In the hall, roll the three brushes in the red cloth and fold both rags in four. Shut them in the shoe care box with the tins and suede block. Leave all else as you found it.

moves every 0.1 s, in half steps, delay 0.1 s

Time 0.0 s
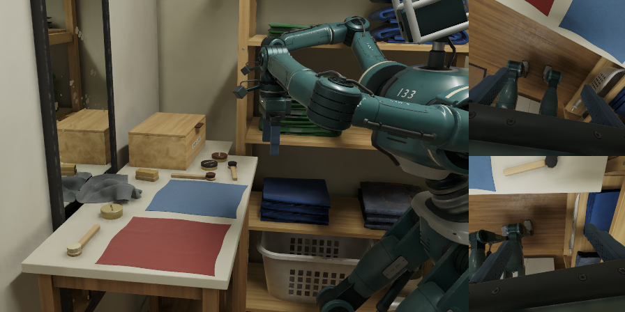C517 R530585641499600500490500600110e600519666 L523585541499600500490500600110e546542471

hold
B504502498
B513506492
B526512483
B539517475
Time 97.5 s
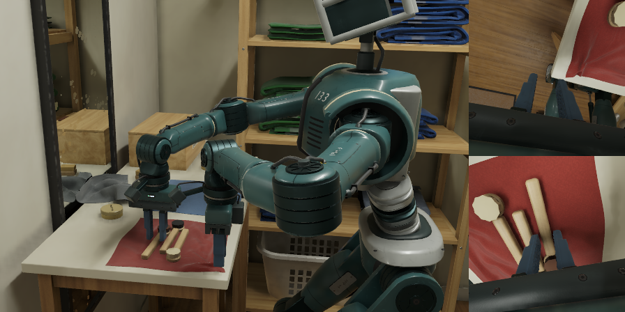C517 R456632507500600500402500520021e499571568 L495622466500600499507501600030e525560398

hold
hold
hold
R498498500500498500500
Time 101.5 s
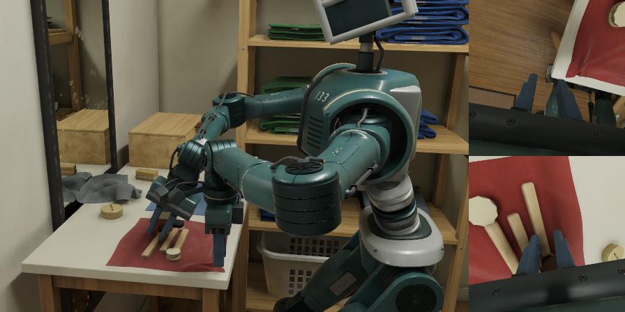C517 R456630507457590505411457517021e497569576 L495622466500600499507501600030e525560398

R504506501
R504506499
R506504499
R506502499
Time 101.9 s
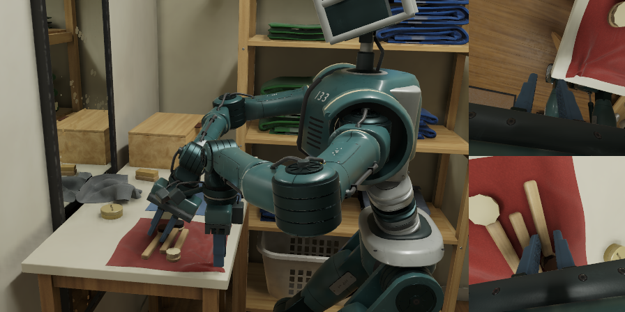C517 R457631507458591505411458517021e498570576 L495622466500600499507501600030e525560398

R506502499
R506502501
hold
hold
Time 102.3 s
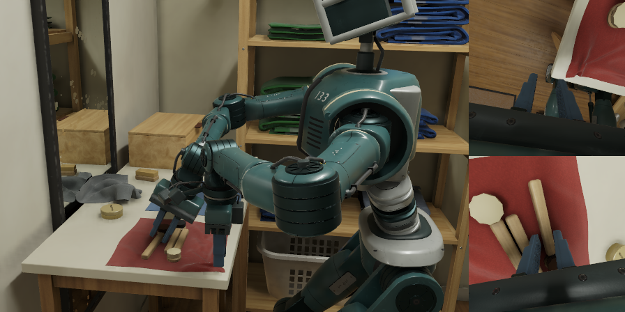C517 R458631507458591505411458517021e498570576 L495622466500600499507501600030e525560398

hold
R500500498501500494500
R500502498499500486503
R500504500497500478500e499496496
R498504500497500474500
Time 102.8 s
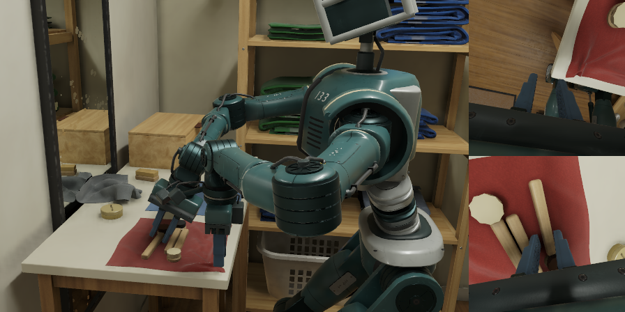C517 R458631507464593504408464517024e498570575 L495622466500600499507501600030e525560398

R498504500496500472500
R500504500498500470500
R502506500498500470500
R502506498498500472500
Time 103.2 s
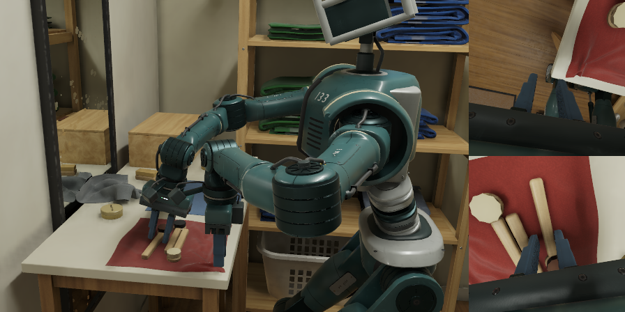C517 R458632507484599502403484518024e498571572 L495622466500600499507501600030e525560398

R500506500497500476500
R500504500498500482500
R500502502500500490500
hold
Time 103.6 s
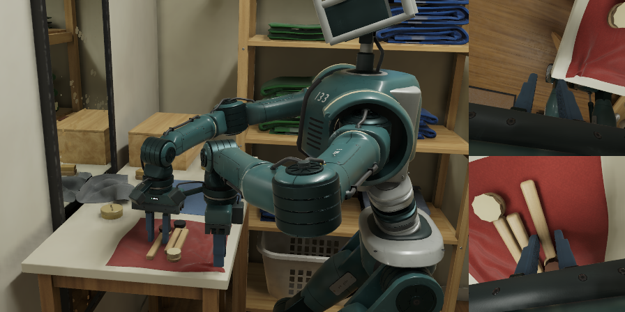C517 R458633507500600500402500518024e499572568 L495622466500600499507501600030e525560398

hold
R500500500500500500496
hold
R500500500500500500496
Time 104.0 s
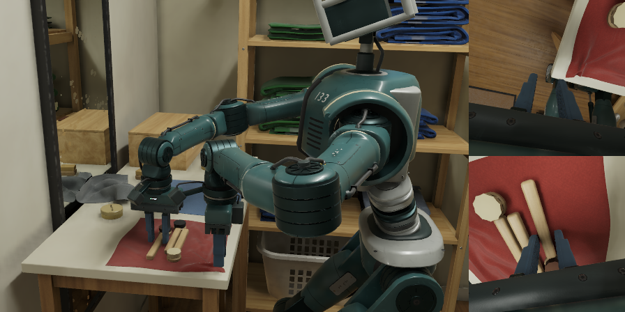C517 R458633507500600500402500518020e499572568 L495622466500600499507501600030e525560398

hold
R498500500500500502496
hold
R500500500
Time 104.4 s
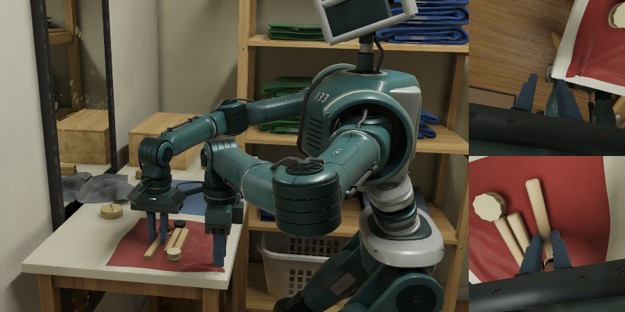C517 R457633507500600500402500518015e499572568 L495622466500600499507501600030e525560398

hold
R500500500500500500496
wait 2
R500494500498500498500
R500486500
R500476500496498501500
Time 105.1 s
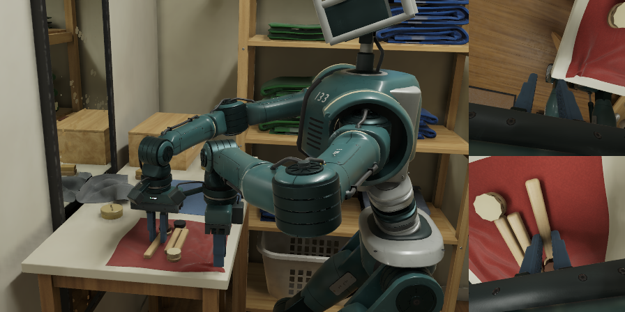C517 R457632507500600499402500518015e499572569 L495622466500600499507501600030e525560398

R503472497496498501500
R506472499496498501500
R512476498496496501500
R520484498494494501500
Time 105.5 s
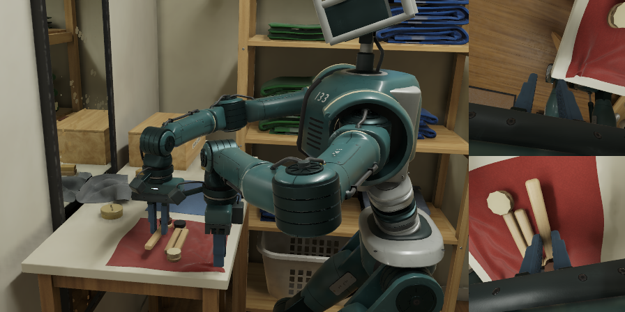C517 R459626507499600496401500516015e498570572 L495622466500600499507501600030e525560398

R528492496494492499500
R532498495496490499500
R531500493496490501500e500500518
R529504494496492501500e499498516
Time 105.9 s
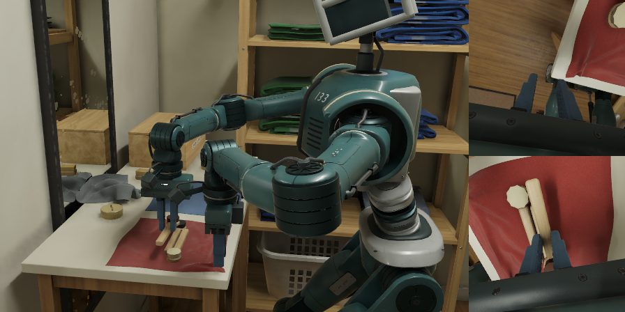C517 R465625505499600493400500509015e498570577 L495622466500600499507501600030e525560398

R524508497496494501500e501506516
R516512499e502512510
R506512499e500506500
hold
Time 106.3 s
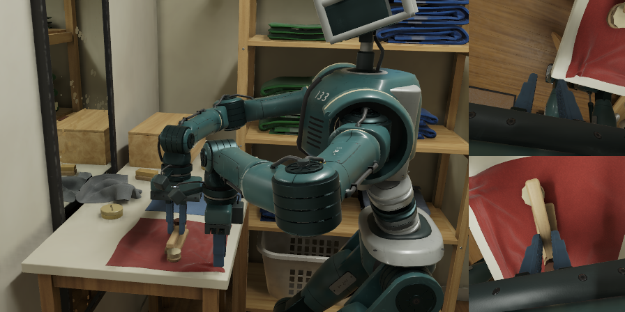C517 R469627505499600491400500507015e498572579 L495622466500600499507501600030e525560398

R500502500
hold
hold
R500502500
R500504500500498500500
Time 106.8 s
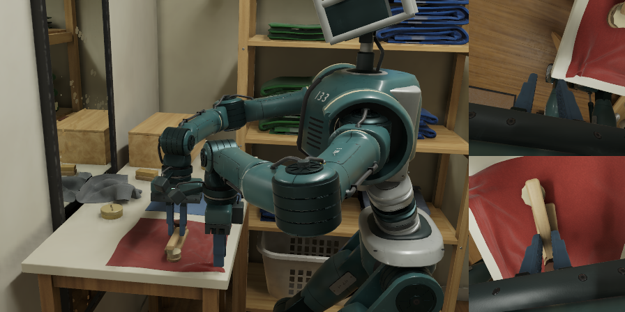C517 R469627505499600491400500507015e498572579 L495622466500600499507501600030e525560398

R500506500
R500506500
R500506500
R500500500
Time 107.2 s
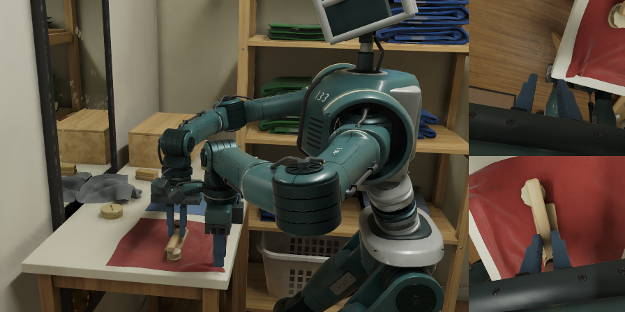C517 R469628505499600491400500506015e498572578 L495622466500600499507501600030e525560398

hold
hold
R500498500500500500505
hold
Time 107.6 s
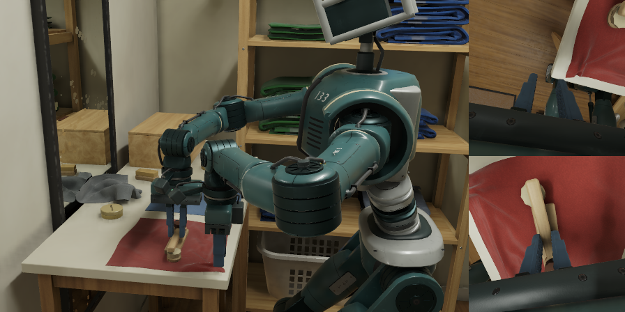C517 R469628505499600491400500506015e498572579 L495622466500600499507501600030e525560398

R500500500
R500500500500500500513
hold
hold
hold
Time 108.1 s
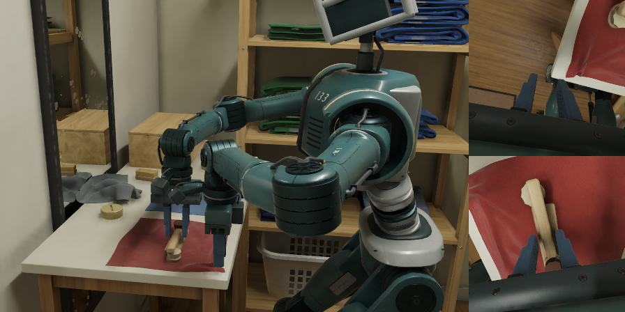C517 R469628505499600491400500506028e498572579 L495622466500600499507501600030e525560398

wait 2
R500492502
R503480503 L500500502
R505468505500504500500 L501500504
R508464509502508500500 L501500506
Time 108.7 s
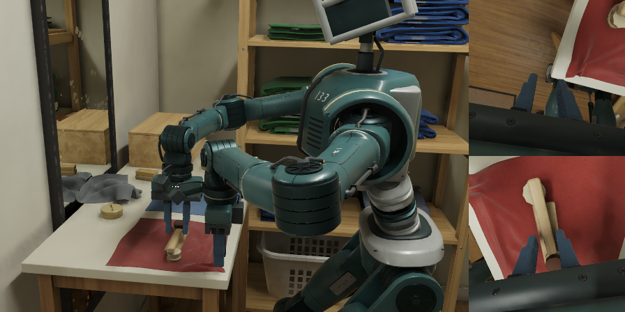C517 R469625506499600491400500507028e497570580 L495622466500600499507501600030e525560398

R511470514502514500500 L500500508
R518480517502522500500 L500502510500502500500
R520490518502530500500 L500502510
R523498520504532499500 L500502510
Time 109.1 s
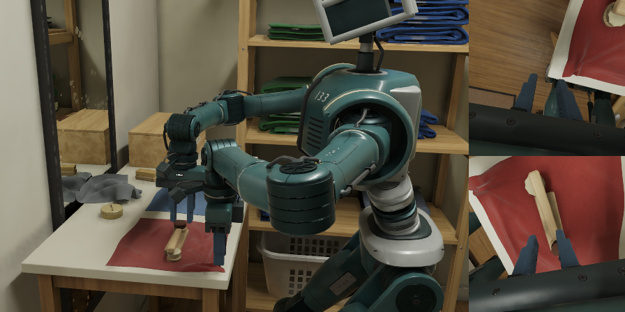C517 R472620509498600493402500522028e497569583 L495622468500600499507501600030e523560399

R523502520503534497500 L500502510500502500500
R523502520502534498503 L500502510
R523500520502532500500 L500502510502502500500
R523500522504532499500e502500520 L500500510
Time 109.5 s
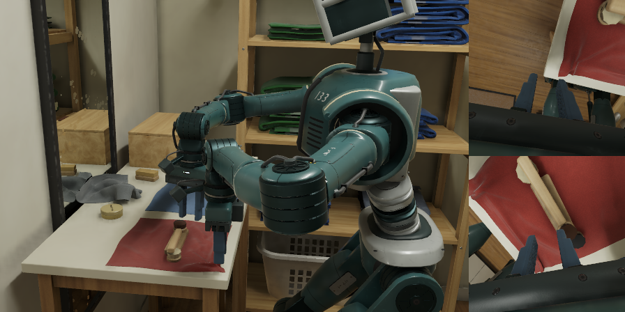C517 R477620513498600495410500545031e498570587 L495623470500600499509501600030e521560401

R525502519503534497500e502498518 L500500510500502500500
R523502522502534498500 L502502510500502500500
R523500522502534500500 L502504510
R523500520504534499500 L500502510500502500503
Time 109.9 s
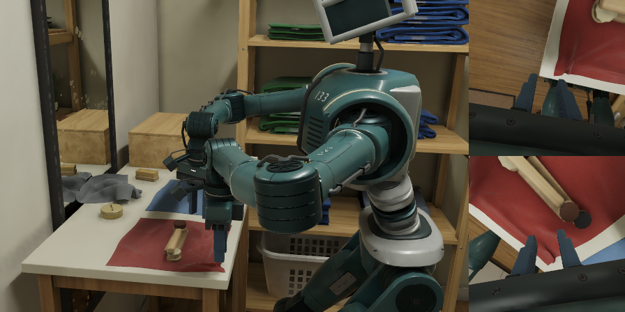C517 R482620518498600497424500565031e498570592 L495623472500600500510500600030e519561402

R524500517503534497500 L500500510
R522502518502532498500 L500502510
R522504518502532500500 L501502512
R521506514502534500500 L501504512502502500500
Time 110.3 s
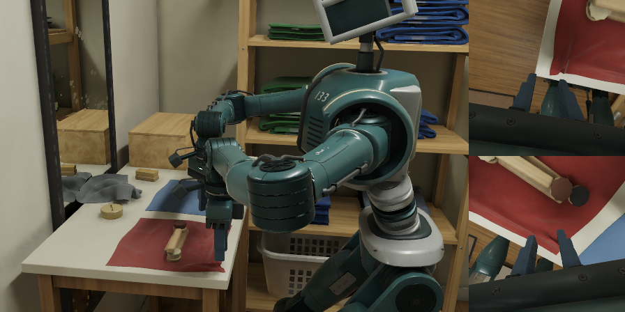C517 R487621521499600500442500582031e499571595 L495624475500600500511500599033e517561404

R520508508500534500500 L500504510
R518510506500534500500 L500506510
R518512506500532500500e502504510 L501508512
R517514505500532500500 L501508512
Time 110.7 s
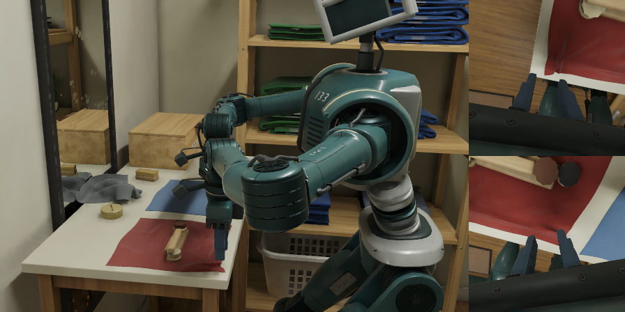C517 R491623523499600500464499593031e500573596 L496625477500600500511500599033e515562405

R517512503500534500500 L500508510
R519512502500534500500 L500506510
R519512504500534500500 L501506512
R519514504498532500500 L501506512
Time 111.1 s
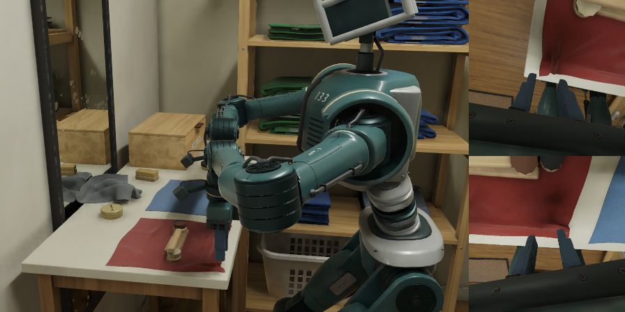C517 R495625524500600501488499599031e500576597 L496626479500600500511500599033e512563407

R515512505498532500500 L500508510
R515510503500528500500 L500506508
R511508502500522500500 L500504508
R509506502500514500500
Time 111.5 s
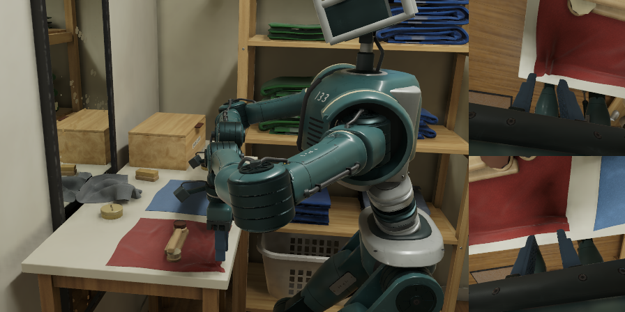C517 R498627524500600500508500600031e501579598 L496628481500600500511500599033e511564408

L500502502
hold
R500500498500500500500
hold
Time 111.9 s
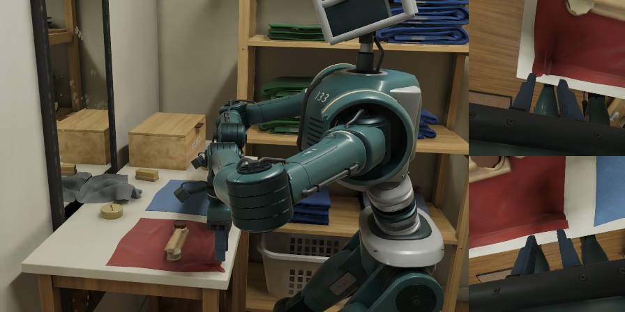C517 R499628525500600500511500599031e501579598 L496628482500600500511500599033e510564409

R500500500 L500500500500500500497
R501506504500500498500 L500504500500500498500
R503512505499500494500 L502510498499500494492
R506518509498500490500 L502518498498500492500
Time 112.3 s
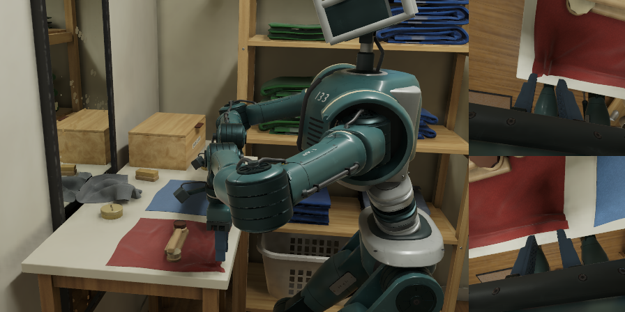C517 R499629525502600500511500599031e502580599 L496629481502600500511500599024e510564409

R508520510500500490500 L501522496498500490500
R506518511500500490500 L502520498498500490500
R504514507498500492500 L502516498498500492500
R501508504
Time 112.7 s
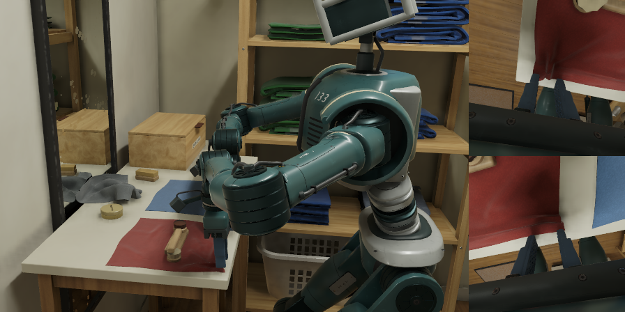C517 R500633527508600499511500599031e503582601 L496633481508600499511500599024e509566410

L502502500500500500497
hold
hold
R500500500
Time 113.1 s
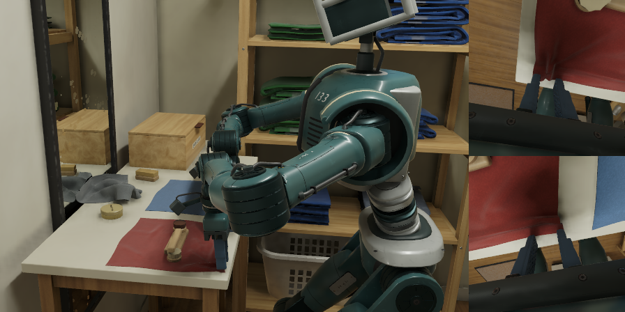C517 R501633527509600499511500599031e503583602 L496633481508600499511500599021e509566410

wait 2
R500502500 L500502500
R500506500 L500506500
R500510500 L500510500
R500508500 L500508500
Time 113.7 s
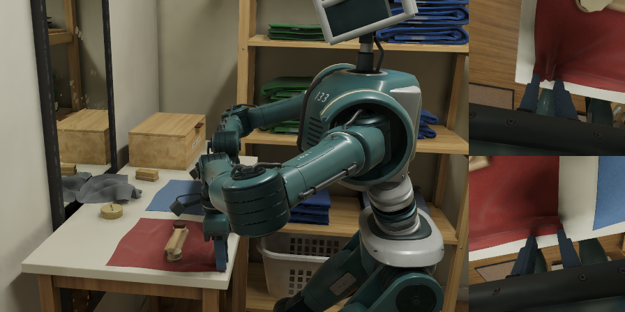C517 R501634527509600499511500599031e504583602 L496634481508600499511500599021e509566410

R502506500 L500506500
R502506500500500500497
hold
hold
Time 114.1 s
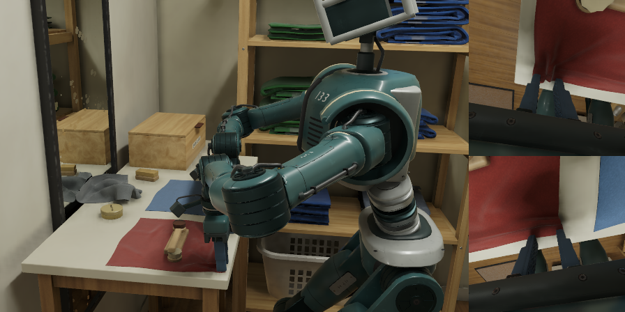C517 R501634527508600499511501599028e504583602 L496634481508600499511500599021e509567410

hold
hold
R500506500502500498497 L500504500500500498497
hold
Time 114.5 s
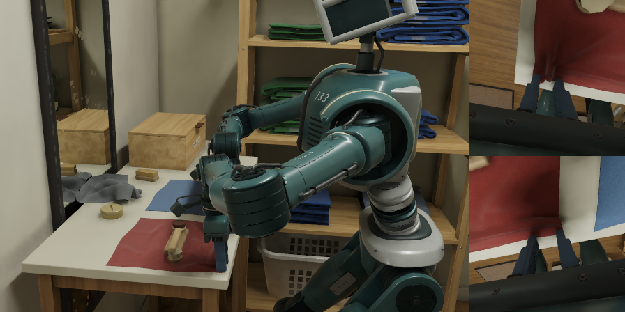C517 R501634527508600499511500599025e504583601 L496634481508600499511500599020e509567410

R500506498500500500496 L500504502500500500495
R501504496500500500500
R502504498502500500496 L500506502500500500497
R501506496 L500504502
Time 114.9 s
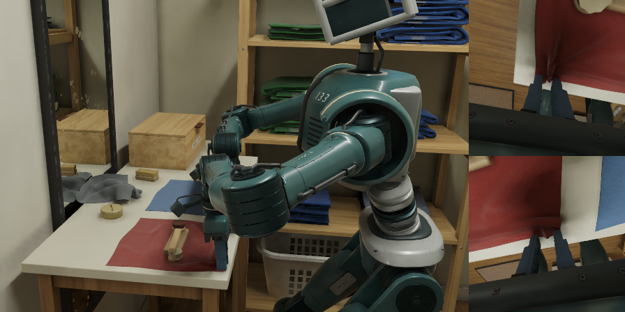C517 R501634526508600499511500599018e503583601 L496634481508600499511500599012e509567410

R499506496500500498496 L500504502500498498497
R499504496500500498500
R500504498500500498496 L500506502
R502506498 L500504502
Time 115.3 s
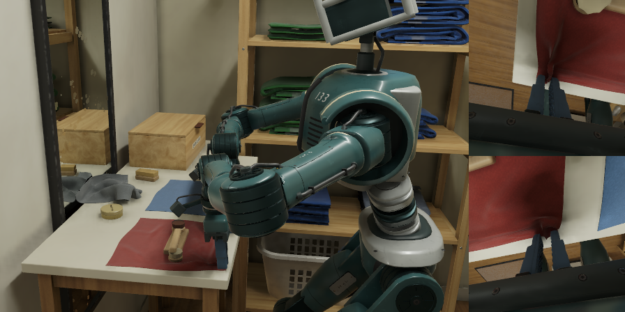C517 R500634526508600499511500599010e503584600 L496634482508600499511501599009e508567411

R502506498500500500497 L500504502500500500497
R501506496 L500506502
R499506496502500500497 L500504502500500500504
R499504496
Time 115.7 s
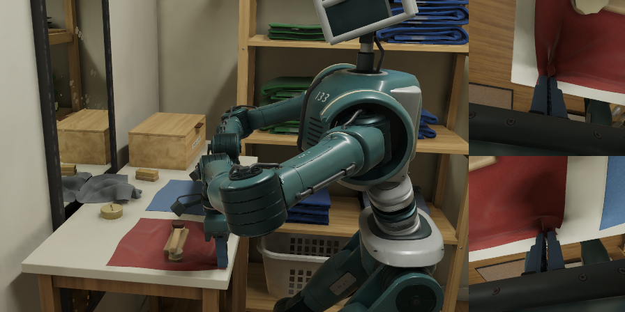C517 R500634525508600499511500599002e503584599 L496634482508600499511501599003e508567411

R499506496 L500506502500502498495
L501506504
R501506496 L501504504500500500500
hold
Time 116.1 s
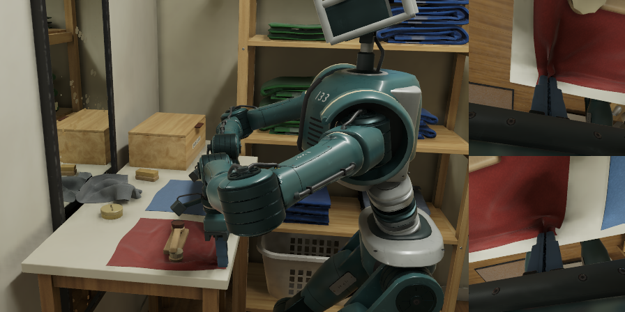C517 R500634524508600499511500599002e503583598 L497634483508600498511501599002e508567412

hold
R500504500
hold
hold
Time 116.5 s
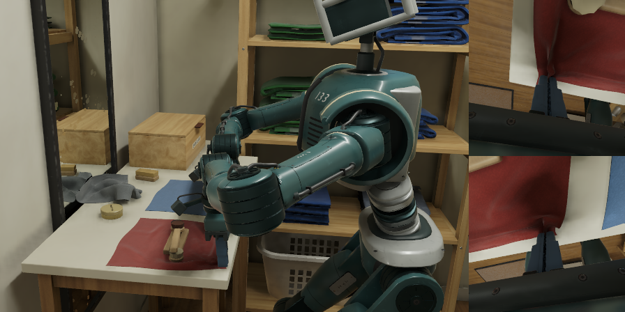C517 R500634524508600499511500599002e503583598 L497634483508600498511501599002e508567412

R500500500 L498500500
R498492500500500498500 L496494499
R494480499 L494484499502500498500
R488472501500502498500 L492474500
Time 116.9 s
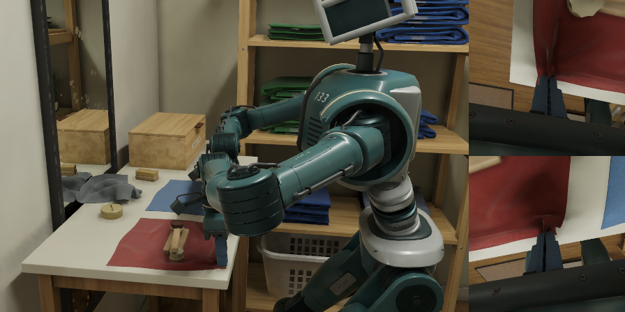C517 R500633524509600499511500599002e503583598 L496633483509600499511500599002e508566411

R484468501499500496500 L488470502502500498500
R482468502499500494500 L484470503501500496500
R480468502499500494500 L480470502499502494500
R476470503501500494500 L478472503498500492500
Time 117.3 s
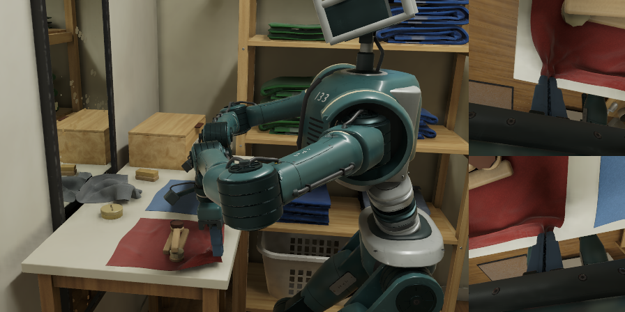C517 R496626525512599498511500599002e502580598 L493626483512599499511500599002e507564412

R474474503500500492500 L478476503498500492500
R472478504500500492500 L476480503500500492500
R470482504498500492500 L474482503500500492500
R466484505498500492500 L470486504498500492500
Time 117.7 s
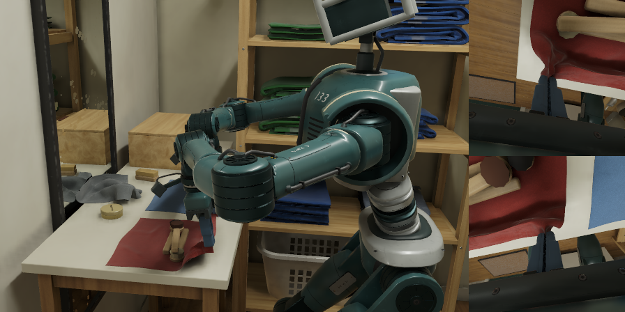C517 R490621525518598498511500599002e501577597 L488622484518598499511499599002e504562415

R466486505498500490500 L470488504498500492500
R466488505500500492500 L470488504498500492500
R466490503500500492500 L472490504500500492500
R466494503500500492500e493476487 L470494504500500490500
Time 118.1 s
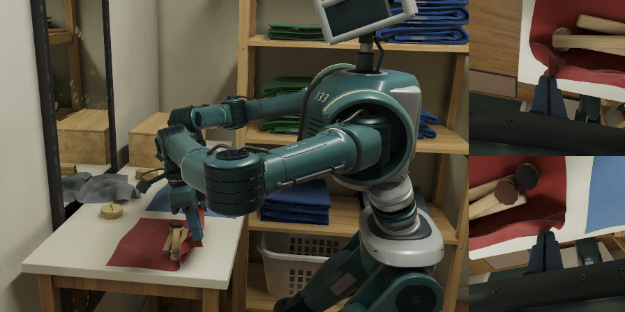C517 R483618526524597497511500599002e500575595 L481619485524597498511500599002e501562419

R466500505498500490500e492470490 L470500504498500490500
R464504506498500490500e492480483 L470504504498500490500
R464508504498500490500 L472506504500500490500
R466510503500500490500 L470506502500500490500
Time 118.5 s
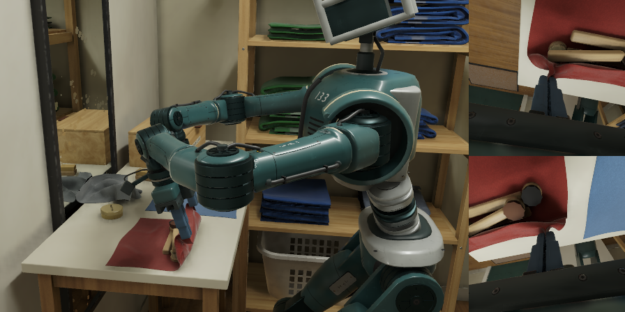C517 R475618527531595496511501599002e498571592 L475620485532595497511499599002e497562424

R468512503500500490500 L470510502498500490500
R468514505500500490500 L472510504498500490500
R470518504499500488500 L472514504498500490500
R470520502499500488500 L472516504500500490500
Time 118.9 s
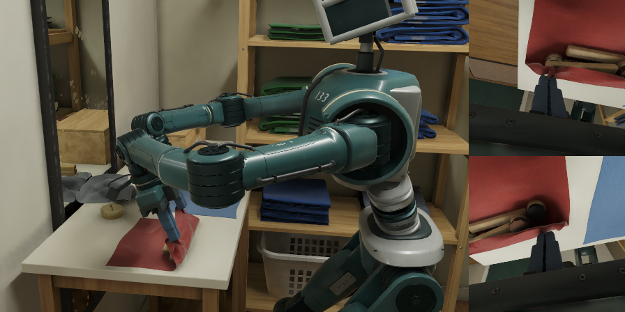C517 R468621528539592495511500599002e498572585 L469622486539592496511500599002e493564430

R474522501498500488500 L474518503499500488500
R476520503498500490500 L478516503500500490500
R482516504500500492500 L484514501498502492500
R490510500501500496500 L488510501499500494500
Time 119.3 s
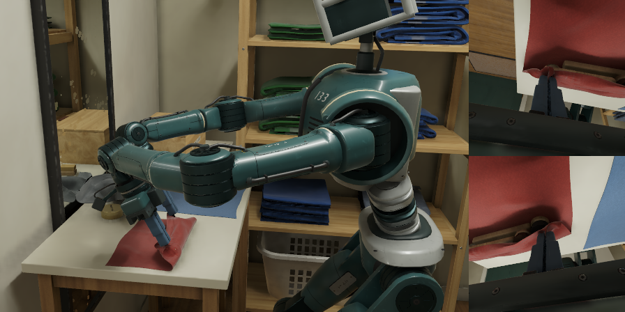C517 R463626529546588494511500599002e498572576 L464625487546589495511499599002e491566436

R496504499
R498502500 L498502500500500500500
hold
hold
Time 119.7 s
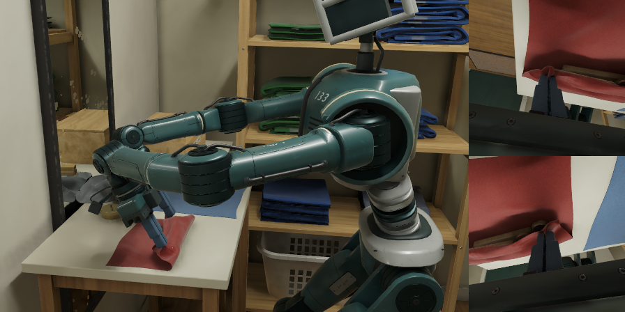C517 R463626529547588495511500599002e498572574 L464626487547588495511500599002e490567437

hold
R496498501 L498498500
R494496501 L494496501500500498500
R490494500 L490494500
R488492501 L488494501499500496500
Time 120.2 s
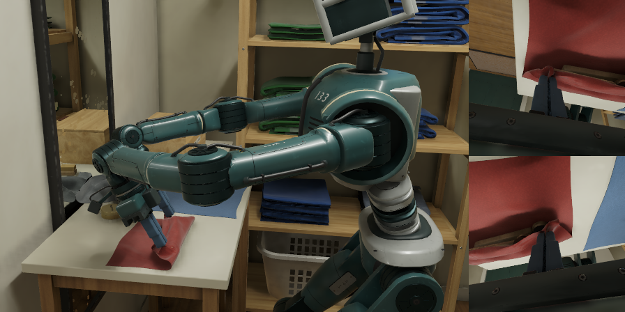C517 R462626529547588495511500599002e498572573 L463625487548588495511500599002e490567438

R488492501 L486494501499500496500
R488494501 L486496503
R486498503500500502500 L486498503500500498500
R484502501 L486502501499500496500
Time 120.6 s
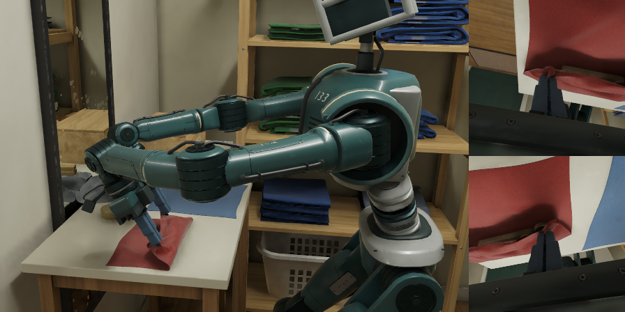C517 R459624529547588495511500599002e498570568 L460624487550587495511500599002e488566442

R482504502501500504500 L484504501499500496500
R484504501501500504500 L486506501499500496500
R488504502 L488504501
R492502500500500502500 L492502502
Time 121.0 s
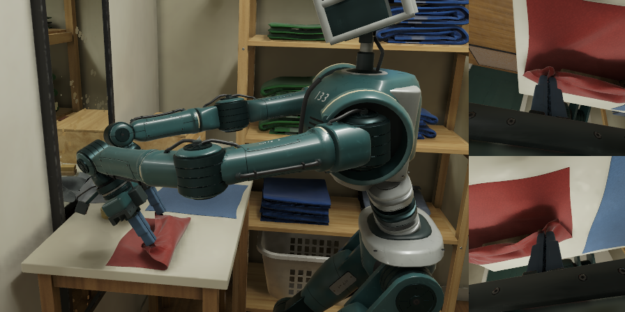C517 R456625530545589495511500599002e500568562 L457625487552585494511500599002e487567446

hold
hold
hold
hold
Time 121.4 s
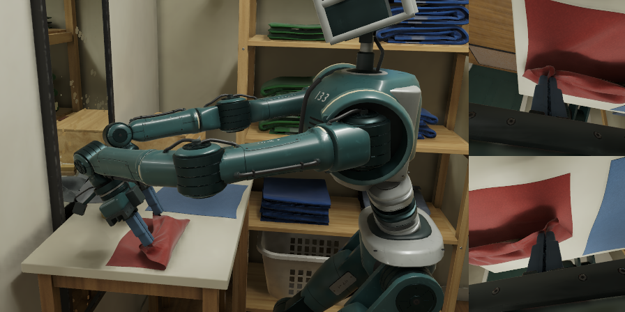C517 R455625530544590495511500599002e500568560 L456625487552585494511500599002e487567446

L500500500500500498500
R500502500498504500500 L500500500500498498500
R500500500496508501500 L498500500502492500500
R498500502494518501500 L498498500504482501500
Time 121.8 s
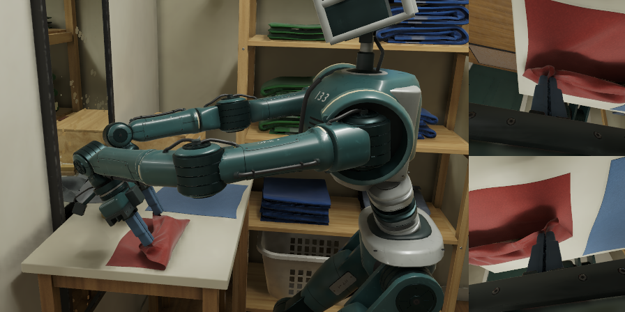C517 R455625530544590494513501599002e499569564 L456625487553585495510500600002e487567446

R498498500492526502500 L498498500507474503500
R498498502490532500500 L498498498509468502500
R500498500490536500500 L498496500508464500500e514500462
R500498500490536502500 L498496500508464500500
